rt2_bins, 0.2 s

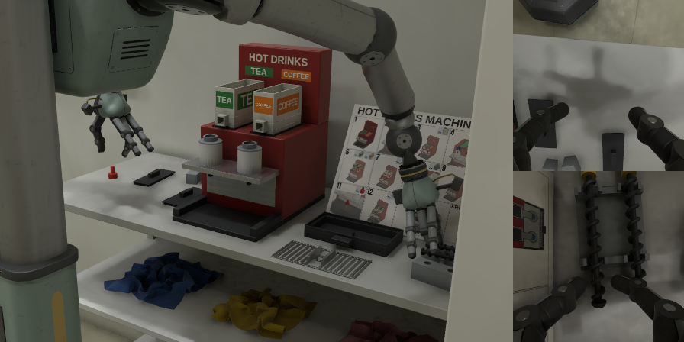R 604 -454 28, -1 -40 -92, -99 -14 7, 24, tips 0 -22 145, 23 103 129, 0 20 146, -23 103 129. L 384 317 151, 0 -1 -100, -8 100 -1, 61, tips 0 41 145, 23 -102 129, 0 -38 146, -23 -103 129. Base. Camera -630 -861 576, 77 56 -30, 59 -81 2

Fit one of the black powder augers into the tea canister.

0 128 128 128 128 128 128 225 128 129 128 128 128 128 128 126 128 128 128 128 128 128 128 128 128 128 131 128 128 128 128 128 128 128 128 128 128 128 128 128 128 128
